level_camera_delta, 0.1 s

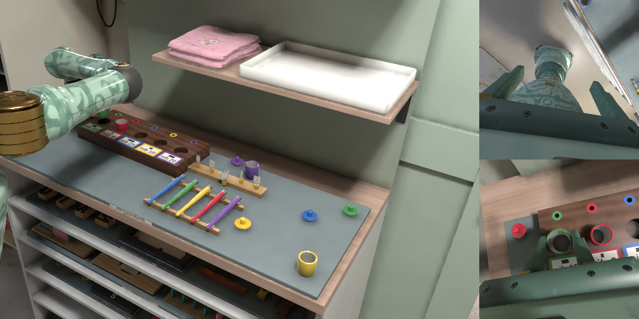R -399 636 1345, 31 82 49, 85 -1 -52, 39. L -658 396 1011, 0 100 0, 99 0 13, 110. Base. Camera 1609, 2 52 85, 100 -5 0

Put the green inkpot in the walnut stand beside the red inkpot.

R501509503501499500490 L500500499 B500500500
